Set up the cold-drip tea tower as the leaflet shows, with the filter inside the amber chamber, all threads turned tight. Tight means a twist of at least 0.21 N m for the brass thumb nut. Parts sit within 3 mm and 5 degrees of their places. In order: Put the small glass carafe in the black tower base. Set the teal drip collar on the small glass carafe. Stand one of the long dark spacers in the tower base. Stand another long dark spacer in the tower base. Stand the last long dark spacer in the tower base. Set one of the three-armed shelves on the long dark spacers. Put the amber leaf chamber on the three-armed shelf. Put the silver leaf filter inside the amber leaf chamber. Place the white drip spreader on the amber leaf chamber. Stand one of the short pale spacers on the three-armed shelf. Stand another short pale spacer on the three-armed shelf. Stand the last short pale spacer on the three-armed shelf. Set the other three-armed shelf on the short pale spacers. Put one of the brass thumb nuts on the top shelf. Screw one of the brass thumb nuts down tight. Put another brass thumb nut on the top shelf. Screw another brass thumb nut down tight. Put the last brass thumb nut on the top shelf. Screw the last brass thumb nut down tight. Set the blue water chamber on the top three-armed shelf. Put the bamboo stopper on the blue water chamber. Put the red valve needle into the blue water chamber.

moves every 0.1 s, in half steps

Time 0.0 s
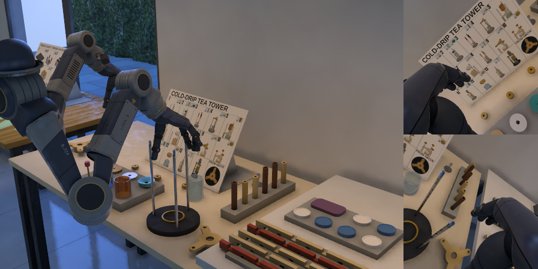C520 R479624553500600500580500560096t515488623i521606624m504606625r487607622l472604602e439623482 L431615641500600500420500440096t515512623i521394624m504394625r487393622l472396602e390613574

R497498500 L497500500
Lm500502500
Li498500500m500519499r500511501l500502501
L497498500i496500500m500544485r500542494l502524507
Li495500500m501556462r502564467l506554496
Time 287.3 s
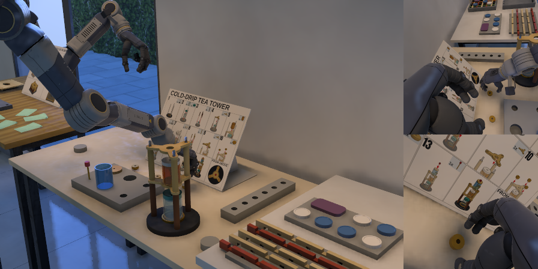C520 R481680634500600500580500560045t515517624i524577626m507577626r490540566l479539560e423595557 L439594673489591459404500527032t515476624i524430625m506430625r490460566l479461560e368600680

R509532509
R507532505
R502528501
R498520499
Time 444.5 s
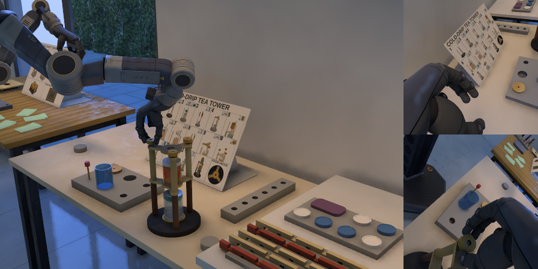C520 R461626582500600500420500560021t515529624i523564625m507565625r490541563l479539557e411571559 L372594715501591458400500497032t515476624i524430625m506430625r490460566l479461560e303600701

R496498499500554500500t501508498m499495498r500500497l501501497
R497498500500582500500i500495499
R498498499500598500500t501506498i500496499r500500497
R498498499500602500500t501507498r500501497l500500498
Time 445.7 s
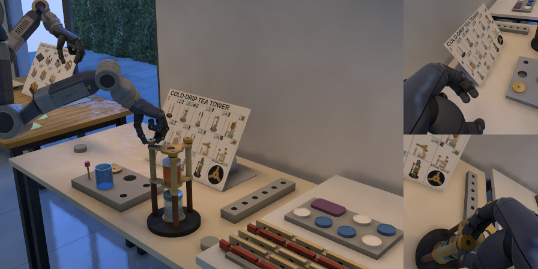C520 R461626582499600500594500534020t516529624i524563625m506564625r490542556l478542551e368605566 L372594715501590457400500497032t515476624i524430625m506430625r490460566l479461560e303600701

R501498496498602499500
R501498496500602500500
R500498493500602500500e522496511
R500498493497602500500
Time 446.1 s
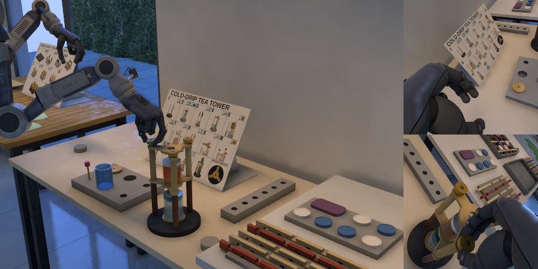C520 R461626582500600501591500459020t516528624i524563625m506564625r490543556l478542551e367607572 L372594715501590457400500497032t515476624i524430625m506430625r490460566l479461560e303600701

R499498494497602500500
R499498494499602502500
R499498494499602502500
R497498493499602502500t499513496i499497499m500496498e587464525
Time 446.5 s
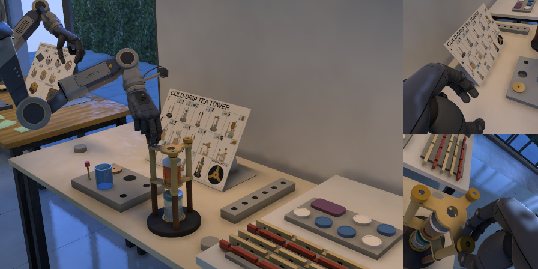C520 R461626582501600500538500408020t514527624i523562624m506563625r490543556l478542551e381603575 L372594715501591458400500497032t515476624i524430625m506430625r490460566l479461560e303600701

R496498495499574502500
R496496495499532502500
Rt502514497
Rt503514497i500498500
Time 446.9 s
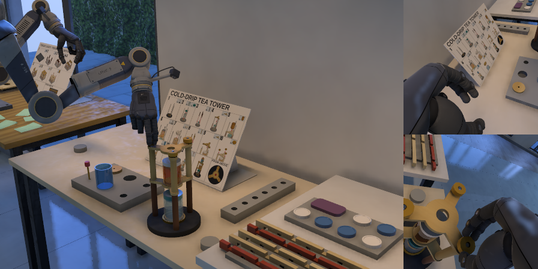C520 R461626582502600500515500401020t513527624i523561624m507563624r490543556l478542551e388599578 L372594715501591458400500497032t515476624i524430625m506430625r490460566l479461560e303600701

R497498498500500500500
Rt503515496
hold
hold
hold
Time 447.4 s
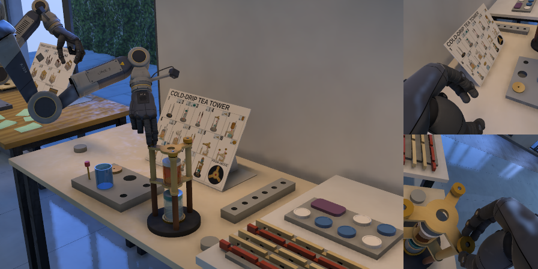C520 R461626582502600500515500401020t514527624i523562625m507563624r490543556l478542551e388599578 L372594715501590457400500497032t515476624i524430625m506430625r490460566l479461560e303600701

R498500496499494504500t501507498i500499499m500498499
R498500496499482504500t500499500i500499500m500499500
R498500496499448504500t500499500i500502500m500502500
R498500496500414503500t500498500i500503500m500503500
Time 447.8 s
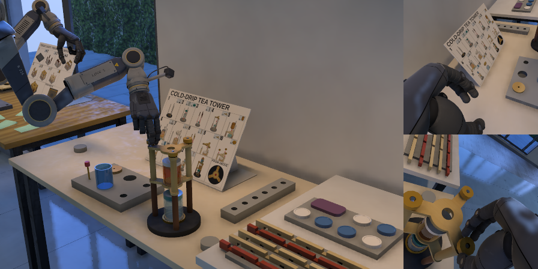C520 R462626582501600500541500409024t515523625i523562625m507564624r490543556l478542551e384601576 L372594715501590457400500497032t515476624i524430625m506430625r490460566l479461560e303600701

R494500498499398502500t499498499i500505500m500505500
R493500500499394502500
R496500502499392502500
R498502503499392502500t500501500i500503500r500499502l500499503e454510485
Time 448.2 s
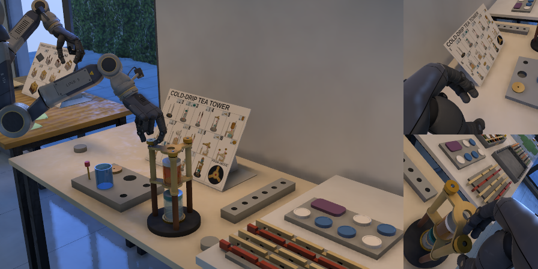C520 R461626581500600500593500464030t514522624i523566625m507568624r490543556l478542551e369607573 L372594715501591458400500497032t515476624i524430625m506430625r490460566l479461560e303600701

R498502503500394500500t501502501m500501501r500498506
R499502502500394500500i500502501l501498506
R497500500500394500500i500501501m500501501r500499503l500499503
R497500500500394500500m500501500r500500502e536478447
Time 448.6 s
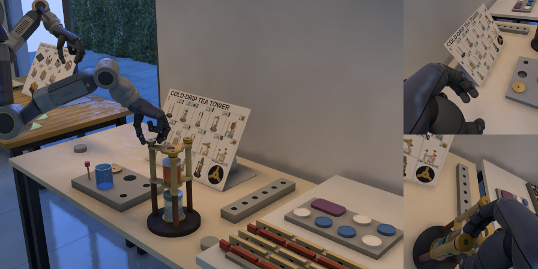C520 R462626582500600499592501540030t514524624i524569626m507569625r490540562l478540556e367606567 L372594715501591457400500497032t515476624i524430625m506430625r490460566l479461560e303600701

R496500502502392501500r500500502l500500502
R494500501502392501500
R496498502502394501500r500500502
R496498502502394501500r500500502l500500502
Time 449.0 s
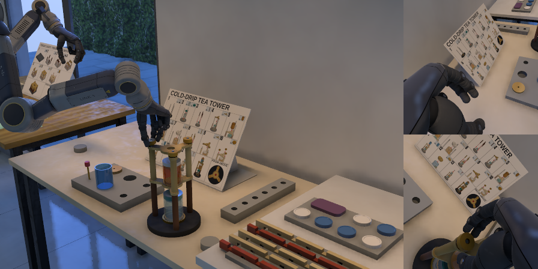C520 R461626582500600499536501593030t514524625i524569626m507569625r490540564l478540558e380598556 L372594715501591458400500497032t515476624i524430625m506430625r490460566l479461560e303600701

R497498500502394501500r500500502
R496498499502394501500
R494498501502396501500l501499501
R496498502500396500500
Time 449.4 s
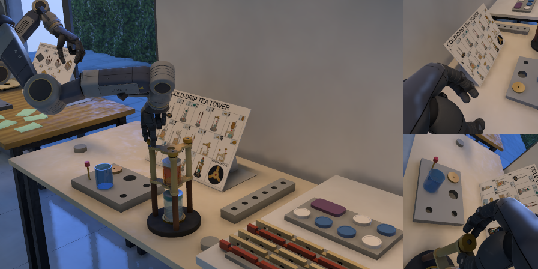C520 R461627582500600500458500591030t514524625i524569626m507570625r490540566l478539559e399583553 L372594715501591458400500497032t515476624i524430625m506430625r490460566l479461560e303600701

R497496500500396500500
R497496500500404500500
R497496500500440500500
hold
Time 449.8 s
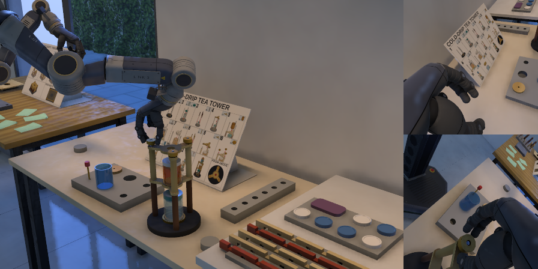C520 R461626582500600500416500555030t514524625i524569626m507570625r490540566l479539560e412571560 L372594715501591458400500497032t515476624i524430625m506430625r490460566l479461560e303600701

hold
hold
hold
hold
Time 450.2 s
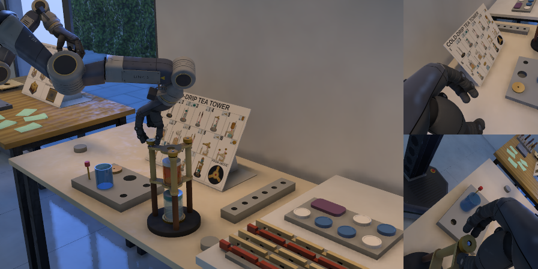C520 R461626582500600500416500555030t514524625i524569626m507570625r490540566l479539560e412571560 L372594715501591458400500497032t515476624i524430625m506430625r490460566l479461560e303600701

R497498500t501506500i500494500m500495500
hold
Ri500494500
Rt500505500i500494500m500501500
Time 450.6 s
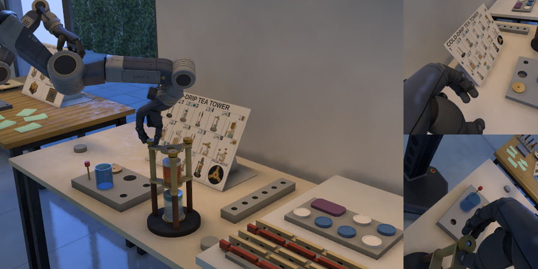C520 R461626582500600500416500555022t515528625i524564626m507567626r490540566l479539560e412571560 L372594715501591458400500497032t515476624i524430625m506430625r490460566l479461560e303600701

Rt500503499i500497499m500498499
Rt501509497i499496498m499495498r500500498l500501498
Rt501512496i499495498m499492498r500500497l501500497
Rt501509497m500494498
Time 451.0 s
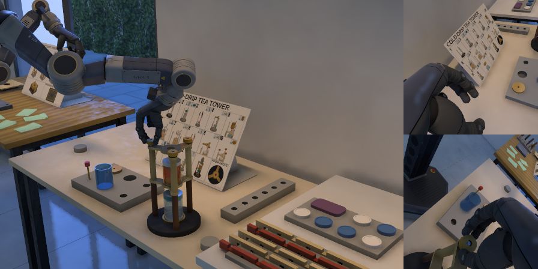C520 R461626582500600500416500555019t515530624i524563625m506566625r490540564l479539558e412571560 L372594715501591458400500497032t515476624i524430625m506430625r490460566l479461560e303600701

R497498500500508500500t501509498r500500497l501500497e497496493
R497498500501522498500m500494498r500500497
R497498500501548498500l500500498
R499500502500578500500t501511497i499494498m499493498r500500497l500500498
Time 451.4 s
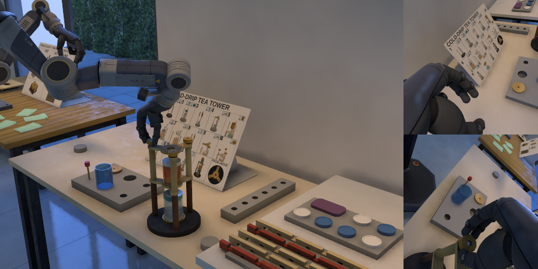C520 R461626582500600500434500575019t515530624i524563626m506566625r491540561l479539555e408574556 L372594715501591458400500497032t515476624i524430625m506430625r490460566l479461560e303600701

R499500502500596500500l500500498
R500500500501600498500t501512497r500500497l500501498
R500500500501602498500t501513496i499493498m500492497r499501498l500501498e418568488
R500500500500602500500
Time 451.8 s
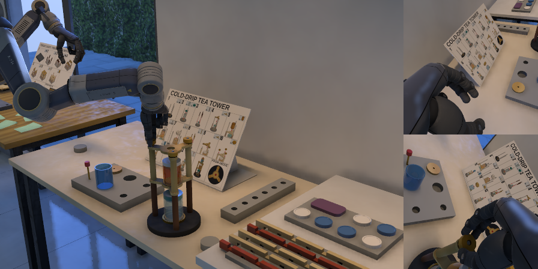C520 R461626582500600500503500600019t516531624i524563625m506566625r490541558l479540552e392588552 L372594715501591458400500497032t515476624i524430625m506430625r490460566l479461560e303600701

R501500498500602500500r499501499l500501499
R501498498498602499500r500501499l500501499
R501498498498602499500
R502500497500602497500
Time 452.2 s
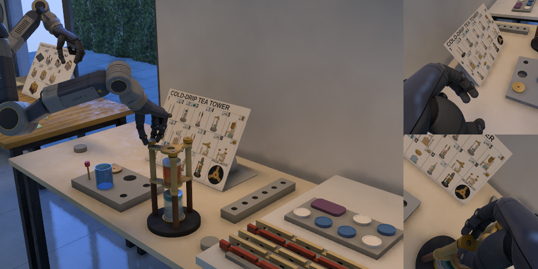C520 R461626582499600500572501570019t517530624i525563625m507565625r490542557l478541551e375601559 L372594715501591458400500497032t515476624i524430625m506430625r490460566l479461560e303600701

R502498497500602497500t498513496i498493498m500493498r500501499l500501499
R502498494500602500500
R502500494500602500500
R502498494497602500500e495506524
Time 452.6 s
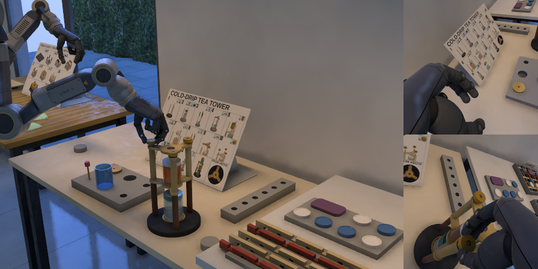C520 R461626583500600501600500500019t516530624i524562625m507565625r490542556l478542551e365607570 L372594715501590457400500497032t515476624i524430625m506430625r490460566l479461560e303600701

R500498493497602500500
R500500493497602500500
R500498493497602500500
R499498492497604500500
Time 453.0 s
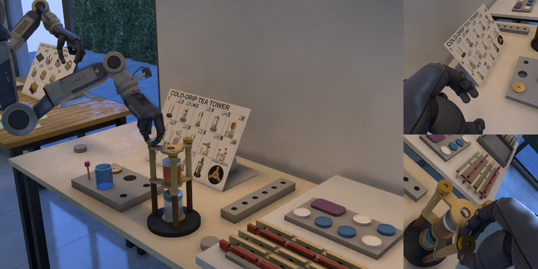C520 R461626583500600501573500431019t516529624i524562625m507565625r490542556l478542550e372606573 L372594715501591458400500497032t515476624i524430625m506430625r490460566l479461560e303600701

R499498492497604500500e586470514
R497498490499604502500
R496498492498580503500
R496498495498538503500i499496499m499496499r500501500
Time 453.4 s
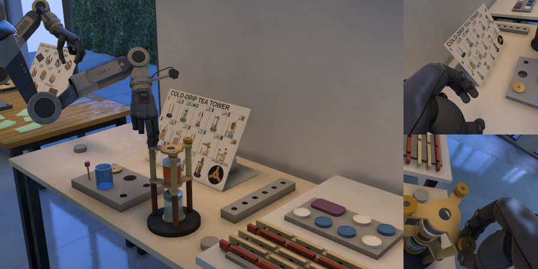C520 R462626582501600500517500401019t515528624i524560625m507564625r490542556l478542550e387600577 L372594715501591457400500497032t515476624i524430625m506430625r490460566l479461560e303600701

hold
R493498495499502502500
hold
R495498494
R498498499500500500500
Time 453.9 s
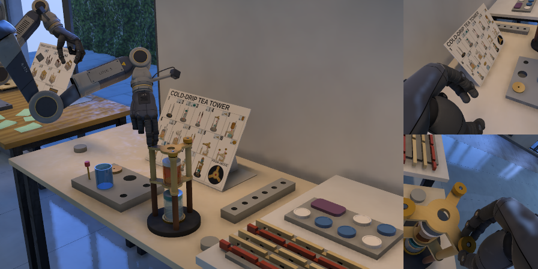C520 R462626582501600500515500401019t515528624i523561625m506564625r490543556l478542550e389599578 L372594715501591457400500497032t515476624i524430625m506430625r490460566l479461560e303600701

hold
Rt501516496m500495498
hold
R498498499500500500500
hold
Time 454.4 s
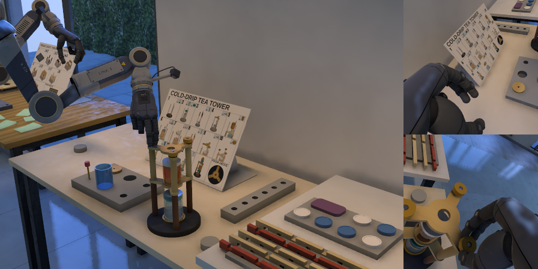C520 R462626582502600501515500401019t514529624i523561625m506564625r490543556l478542550e388599578 L372594715501591457400500497032t515476624i524430625m506430625r490460566l479461560e303600701

hold
hold
R496500495498492503500t501511497i500497499m500496498
R495500494498480506500t500503500i500499500m500499500
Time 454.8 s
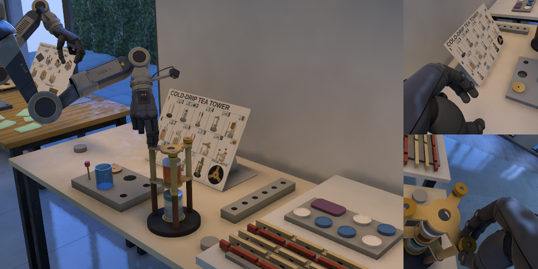C520 R462626582502600500519500402019t515528624i524561625m506564625r490543556l478542550e388599578 L372594715501591457400500497032t515476624i524430625m506430625r490460566l479461560e303600701

R495500494498448506500t500499500i500501500m500501500
R495500494498414503500t499498500i500503500m500503500
R493500495499398502500t498498499i500504500m500505500
R494500498499394502500t498498499i500506500m500505500
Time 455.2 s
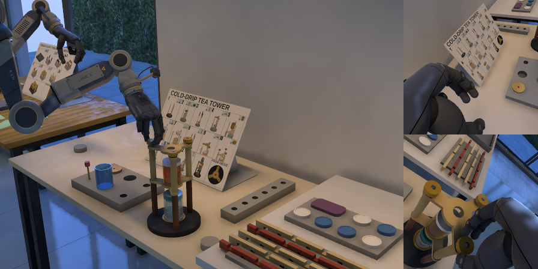C520 R461626581500600501572501431027t515524625i524564625m506568625r490543556l478542550e376605574 L372594715501591458400500497032t515476624i524430625m506430625r490460566l479461560e303600701

R497500500498394499500i500506500m500503500r500499502l500499501e436518484
R499500502498394499500r500498506l500499504
R498500503498392499500t501501500r500498504l501498507
R498500503498392499500i500501500r500497504l501498506
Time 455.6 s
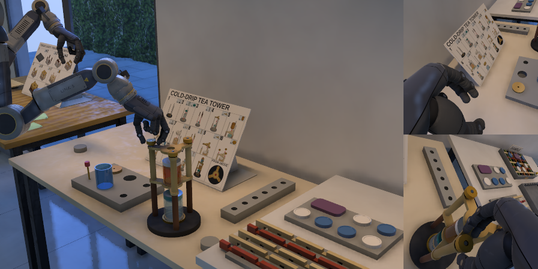C520 R461626582500600500600500502031t514523624i524569625m506570625r490541561l478540556e366607570 L372594715501590457400500497032t515476624i524430625m506430625r490460566l479461560e303600701

R497500500500394500500r500499505l500499502
R498500499500394500500l500500502
R497500500500392500500l500500502e551466438
R496500499500392500500r500500502
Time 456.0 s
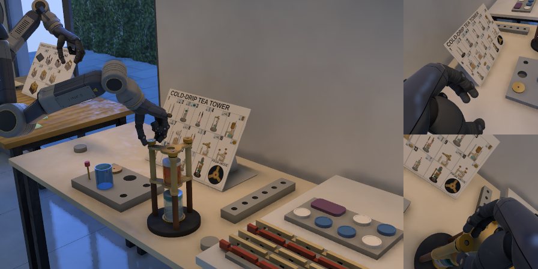C520 R461626582500600499569500572030t515524624i524569625m506570625r490540565l478540559e372603561 L372594715501591458400500497032t515476624i524430625m506430625r490460566l479461560e303600701

R496500499500394500500
R496500502502394501500
R496498502502394501500
R497498500500394500500
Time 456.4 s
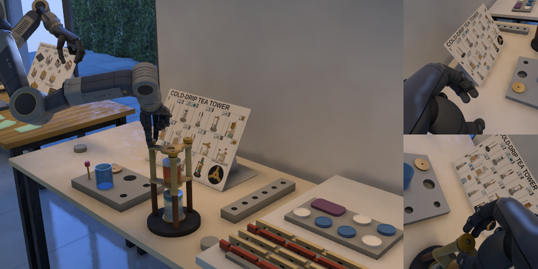C520 R461627582500600500497500600030t515524624i524569625m506570625r490540566l478539559e389591552 L372594715501591458400500497032t515476624i524430625m506430625r490460566l479461560e303600701

R496498499500396500500
R496496499500396500500
R496496499500396500500
R497496500500404500500
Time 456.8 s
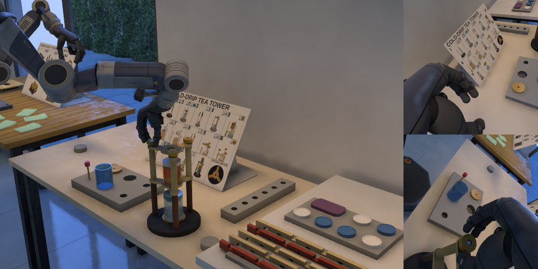C520 R461627582500600500427500569030t515524624i524569625m506570625r490540566l478539559e407576556 L372594715501591458400500497032t515476624i524430625m506430625r490460566l479461560e303600701

R497496500500440500500
hold
hold
R497498498500500500500
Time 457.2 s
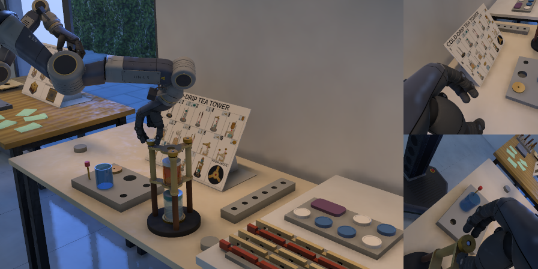C520 R461626582500600500416500555030t515524624i524569625m506570625r490540566l478539559e412571560 L372594715501591458400500497032t515476624i524430625m506430625r490460566l479461560e303600701

hold
hold
Rt500504500i500496500m500496500
R496498502i500495500m500495500
